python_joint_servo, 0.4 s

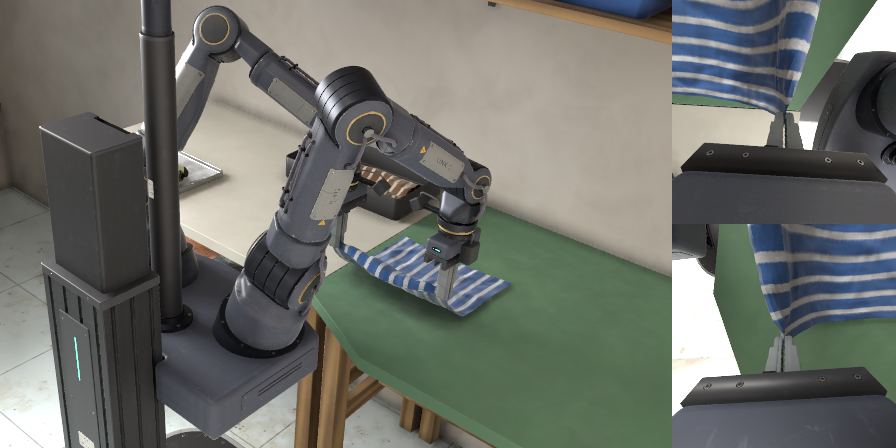R joints -7 0 -31 118 -23 59 -103, 301 -377 108, -5 0 -100, 100 1 -5, 2. L joints -36 44 27 97 -29 65 -12, 299 -122 108, -4 0 -100, -100 -1 5, 3. Torso joints 418. Base. Camera -805 -975 919, 69 54 -49, 64 -77 7
right.servo_j([-0.121, -0.005, -0.547, 2.056, -0.406, 1.022, -1.793])
right.gripper.move(0.002)
left.servo_j([-0.624, 0.765, 0.468, 1.699, -0.506, 1.133, -0.218])
left.gripper.move(0.003)
torso.move(0.418)
base.move(0.000, 0.000, 0.000)

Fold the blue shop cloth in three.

right.servo_j([-0.124, -0.004, -0.543, 2.049, -0.408, 1.034, -1.788])
right.gripper.move(0.000)
left.servo_j([-0.624, 0.760, 0.470, 1.697, -0.503, 1.141, -0.221])
left.gripper.move(0.005)
